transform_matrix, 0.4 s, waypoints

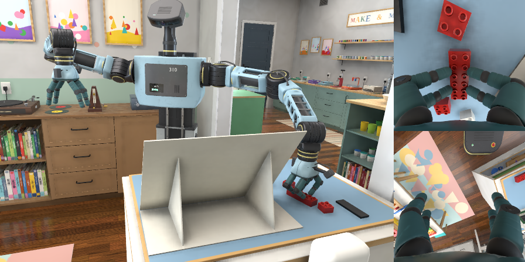R 426 -279 273, 0 0 -100, 0 100 0, 112, tips 19 -66 131, 19 66 131, -19 66 131, -19 -66 131. L 470 562 18, 0 0 -100, 68 -73 0, 22, tips 19 19 110, 19 -19 109, -19 -20 110, -19 19 110. Base. Camera 1323 350 460, -95 -16 -27, -17 98 3
right matrix: -1.000 0.000 -0.002 0.426 0.000 1.000 -0.001 -0.279 0.002 -0.001 -1.000 0.273; gripper: 0.112; thumb: 0.019 -0.066 0.131; index: 0.019 0.066 0.131; middle: -0.019 0.066 0.131; ring: -0.019 -0.066 0.131
left matrix: 0.731 0.683 0.003 0.470 0.683 -0.731 0.004 0.562 0.005 -0.001 -1.000 0.018; gripper: 0.022; thumb: 0.019 0.019 0.110; index: 0.019 -0.019 0.109; middle: -0.019 -0.020 0.110; ring: -0.019 0.019 0.110
base: 0.000 0.000 0.000

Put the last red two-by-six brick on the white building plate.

right matrix: -1.000 0.000 -0.002 0.426 0.000 1.000 0.000 -0.279 0.002 0.000 -1.000 0.273
left matrix: 0.731 0.683 0.002 0.469 0.683 -0.731 0.004 0.562 0.004 -0.002 -1.000 0.022; gripper: 0.005; thumb: 0.019 0.015 0.107; index: 0.019 -0.013 0.106; middle: -0.019 -0.013 0.106; ring: -0.019 0.013 0.106
